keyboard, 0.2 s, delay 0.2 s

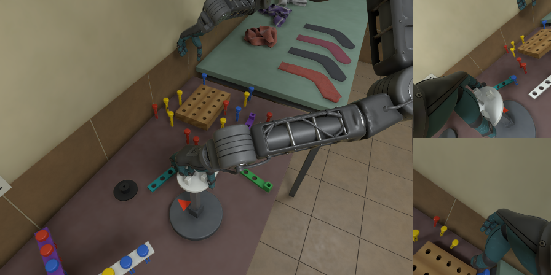R -57 549 956, 0 100 0, -88 0 47, 60, tips 15 9 124, 21 84 125, 4 84 125, -12 85 122. L -20 566 383, 0 100 -1, 83 0 -56, 89, tips 15 4 125, 24 -101 126, 6 -100 126, -10 -43 56. Base. Camera 797, 1 74 67, 100 -2 0

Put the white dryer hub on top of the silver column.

L> f12 x15
